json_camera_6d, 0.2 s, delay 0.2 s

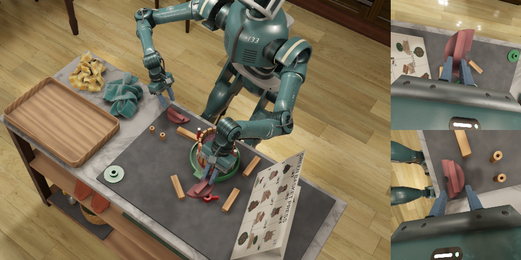R -118 -124 1962, 28 76 58, -62 61 -49, 43. L 45 163 1506, -29 79 54, -77 -52 36, 16. Base. Camera 1594, 4 -60 -80
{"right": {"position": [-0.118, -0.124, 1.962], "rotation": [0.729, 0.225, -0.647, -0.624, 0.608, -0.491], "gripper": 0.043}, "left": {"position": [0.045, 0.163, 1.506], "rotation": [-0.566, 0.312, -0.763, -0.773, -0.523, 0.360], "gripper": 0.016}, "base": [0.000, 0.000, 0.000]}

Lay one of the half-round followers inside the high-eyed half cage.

{"right": {"position": [-0.118, -0.124, 1.962], "rotation": [0.729, 0.225, -0.647, -0.624, 0.608, -0.491], "gripper": 0.043}, "left": {"position": [0.061, 0.095, 1.519], "rotation": [-0.329, 0.426, -0.843, -0.927, -0.316, 0.202], "gripper": 0.000}, "base": [0.000, 0.000, 0.000]}
